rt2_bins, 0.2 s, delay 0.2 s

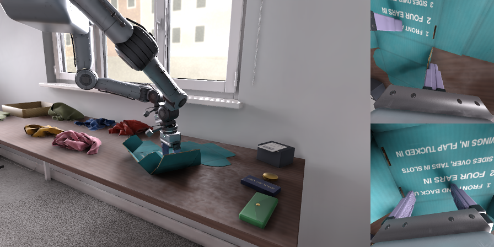R 423 -9 16, 8 3 -100, -38 93 0, 90. L 424 187 62, 24 -25 -94, -31 89 -32, 0. Base. Camera 306 -902 387, 19 96 -23, 98 -18 4

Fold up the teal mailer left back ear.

0 128 128 128 128 128 128 11 134 112 118 127 128 127 255 128 128 128
